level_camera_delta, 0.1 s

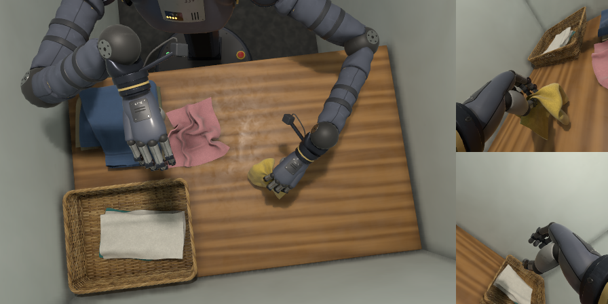R -126 687 69, 14 87 -48, 24 -50 -83, 40, tips 15 19 124, 21 74 126, 4 74 126, -12 75 122, -27 76 109. L 140 1023 19, -21 95 -23, 64 31 70, 7, tips 13 -40 123, 27 -60 125, 6 -64 127, -13 -57 121, -28 -57 109. Base. Camera 1169, 0 100 10, 100 0 0

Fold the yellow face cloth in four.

R500500500500500500499t500499500i500500500m500500500l501500500 L495510494500500500493t508461477i492522490m499516492r501506497 B500500500
